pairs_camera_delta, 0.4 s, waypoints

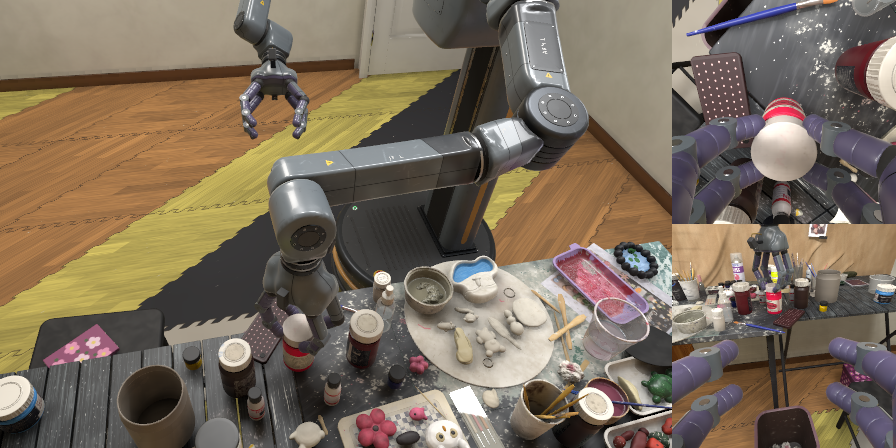R -139 -222 1142, 7 90 -44, -99 2 -11, 78, tips 22 -48 176, 22 49 176, -22 48 176, -22 -49 176. L -63 178 855, -7 70 71, 85 41 -32, 31, tips 23 24 175, 22 -25 175, -22 -25 175, -22 25 175. Camera 843, 6 -69 -72

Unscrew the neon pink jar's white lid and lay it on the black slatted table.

R: position x=-2 y=+3 z=+0 rotation rx=+0.2 ry=+0.1 rz=+0.0 grip=+1 index index_x=+0 index_y=+0 index_z=+0 middle middle_x=+0 middle_y=+0 middle_z=+0 ring ring_x=+0 ring_y=+0 ring_z=+0 | L: position x=-1 y=+14 z=+15 rotation rx=+1.5 ry=-14.1 rz=-15.1 grip=-15 thumb thumb_x=-1 thumb_y=-32 thumb_z=-15 index index_x=+0 index_y=+45 index_z=-24 middle middle_x=+6 middle_y=+45 middle_z=-25 ring ring_x=+0 ring_y=-44 ring_z=-23
